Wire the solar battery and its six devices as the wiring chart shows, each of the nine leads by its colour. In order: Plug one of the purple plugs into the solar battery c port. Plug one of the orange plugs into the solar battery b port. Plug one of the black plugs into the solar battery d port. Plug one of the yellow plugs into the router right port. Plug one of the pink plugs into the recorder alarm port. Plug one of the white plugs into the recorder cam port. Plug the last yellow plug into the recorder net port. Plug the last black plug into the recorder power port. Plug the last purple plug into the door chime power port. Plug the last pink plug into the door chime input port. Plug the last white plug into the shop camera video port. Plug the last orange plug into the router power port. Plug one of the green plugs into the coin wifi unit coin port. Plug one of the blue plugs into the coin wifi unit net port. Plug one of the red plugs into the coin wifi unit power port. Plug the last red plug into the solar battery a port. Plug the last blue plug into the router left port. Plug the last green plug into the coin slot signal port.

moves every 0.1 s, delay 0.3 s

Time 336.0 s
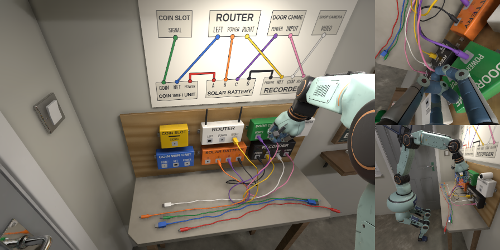C534 R586605380497596529486471595012t500528600i507498643m493498643e561527281 E492534

R499500510
R498500511
R498500510
R499500507
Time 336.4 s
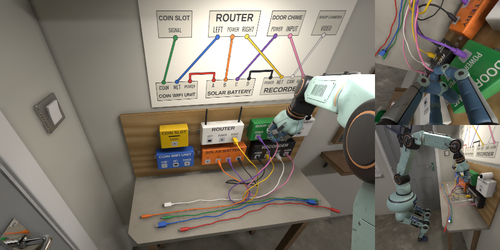C534 R586605382497596529487471595013t500528600i507495642m493495642e561528283 E492534

R499499506
hold
hold
R499499501
R500499496
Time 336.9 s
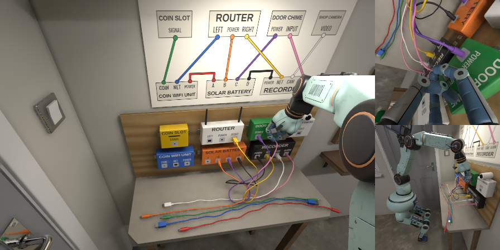C534 R586605383497596529487471595015t500528601i507494642m493494642e562529284 E492534

R501499493
R501499492
R500499494
hold
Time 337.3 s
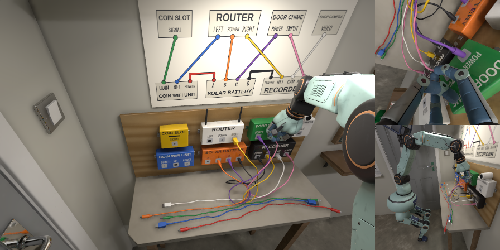C534 R586605381497596530487470595012t500528600i507498643m493498643e561528282 E492534

hold
hold
Rt500500499i507504500m493504500
hold
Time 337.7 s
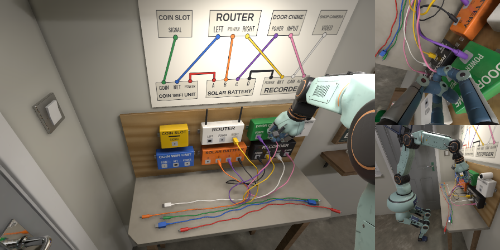C534 R586605380498595530486470594012t500528601i507503645m493503645e561527280 E492534

Ri507504499m493504499
Ri508505501m492505501
Ri505503502m495503502
Rt500500501
Ri500501502m500501502
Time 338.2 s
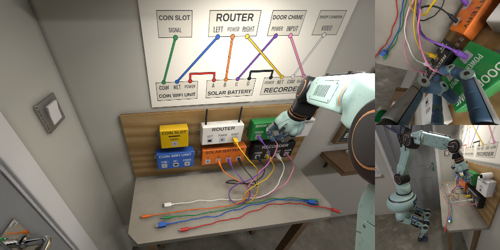C534 R586605379498595530486470594021t500528600i512506644m488506644e561527280 E492534

Rt500501502
Rt500501502
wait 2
R501492496
R499484492500499500500
R490483489499495500500
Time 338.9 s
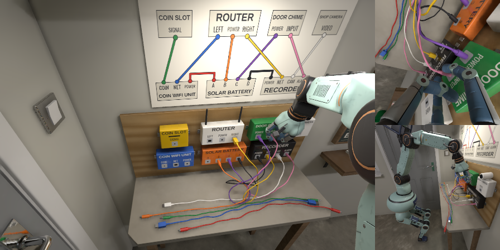C534 R586605379497595530486470594028t500529602i517510647m484510647e561527280 E492534

R479487487499490501500
R469493487499486501500
R462498487498484501500
R460501488498483500500
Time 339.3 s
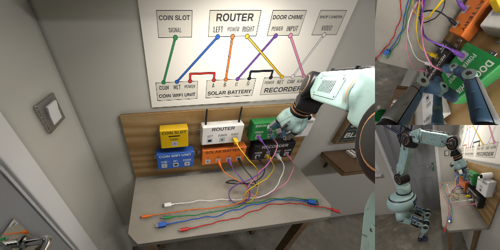C534 R584600376497595530483470594028t500529602i517510647m484510647e560524277 E492534

R459502488498482500500
R459502488498482500500
R459502489498482500500
R459503489499482500500
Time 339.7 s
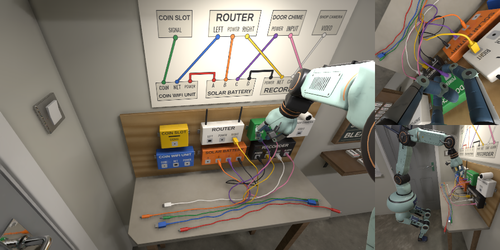C534 R569598370490596526462472588028t500529602i517510647m484510647e555521272 E492534

R460505489499482499500
R461508489499482499500
R462511489498482500500
R463516490498482500500
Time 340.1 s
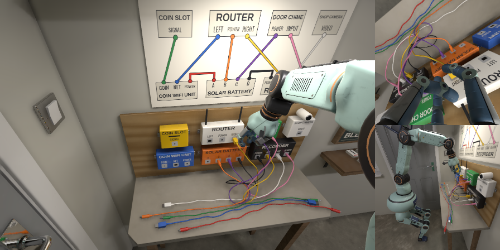C534 R551599365484597520440474576028t500529602i517510647m484510647e551519268 E492534

R465520491499483499500
R465523491499483499500
R466524491499482499500
R466526491500482499500
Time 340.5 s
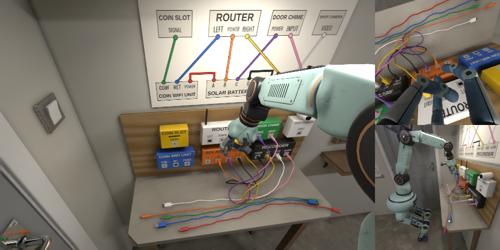C534 R534604360481597513421477557028t500529602i517510647m484510647e548519268 E492534

R466525491500483499500
R465525491499482499500
R465525491499482499500
R466525491500483499500
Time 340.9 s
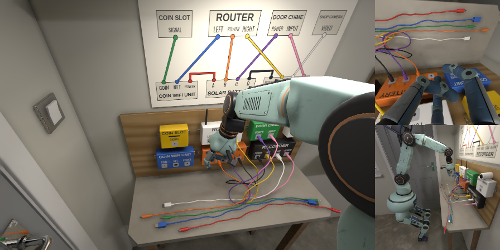C534 R519615356481598507408479534028t500529602i517510647m484510647e544521272 E492534

R466526491500483499500
R466525491500483500500
R465525491500482499500
R466525491500483499500
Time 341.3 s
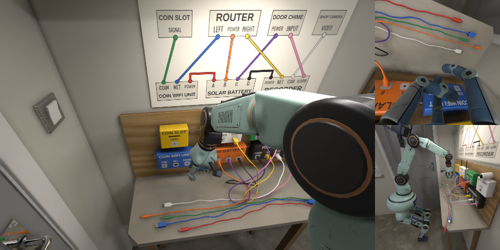C534 R503626351482598501402482508028t500529602i517510647m484510647e538525277 E492534

R468523492500484499500
R476517494501488500500
R484511496501492500500
R492505497500496500500
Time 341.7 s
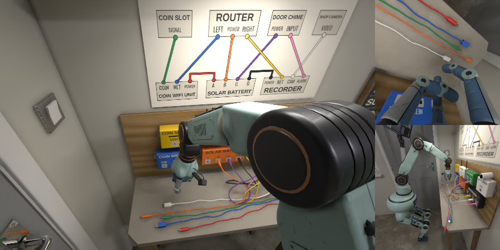C534 R488637347484599496403484482028t500529602i517510647m484510647e531530283 E492534

R497502499
hold
hold
R503508501500499500500
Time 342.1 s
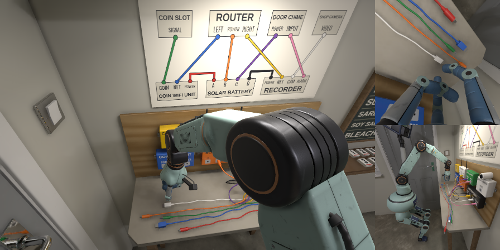C534 R481643345485599495406485469028t500529602i517510647m484510647e526534285 E492534

R505518502500498500500
R507526503500498500500
R508529503501497500500
R506527501
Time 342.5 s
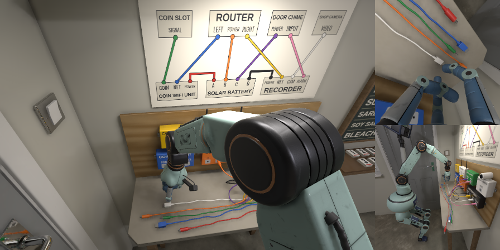C534 R481645346485599495407484468028t500529602i517510647m484510647e526534286 E492534

R503521500
R501515500
R501511500
hold
